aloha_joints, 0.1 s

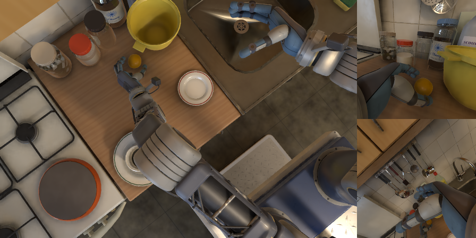R joints -10 -10 -10 137 -44 -32 129, 639 -35 468, 51 86 -10, 83 -51 -21, 81, tips 13 -10 103, 18 89 104, 3 90 105, -11 90 102. L joints 14 65 9 100 -18 -49 61, 849 125 34, 53 -64 -56, -79 -60 -7, 59, tips 12 -3 105, 20 -74 105, 5 -77 105, -8 -34 55. Torso joints 611. Camera 528 198 990, 9 -8 -99, -61 -79 1
[0.240, 1.141, 0.165, 1.740, -0.313, -0.859, 1.058, 0.74, 0.012, -0.003, 0.105, 0.020, -0.074, 0.105, 0.005, -0.077, 0.105, -0.008, -0.034, 0.055, -0.169, -0.174, -0.175, 2.399, -0.770, -0.564, 2.253, 1.00, 0.013, -0.010, 0.103, 0.018, 0.089, 0.104, 0.003, 0.090, 0.105, -0.011, 0.090, 0.102, 0.611]

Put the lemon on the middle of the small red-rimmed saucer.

[0.227, 1.169, 0.166, 1.711, -0.299, -0.859, 1.050, 0.68, 0.012, -0.004, 0.105, 0.019, -0.074, 0.105, 0.005, -0.074, 0.105, -0.008, -0.034, 0.056, -0.169, -0.174, -0.175, 2.399, -0.771, -0.565, 2.253, 1.00, 0.013, -0.010, 0.103, 0.018, 0.089, 0.104, 0.003, 0.090, 0.105, -0.011, 0.090, 0.102, 0.611]
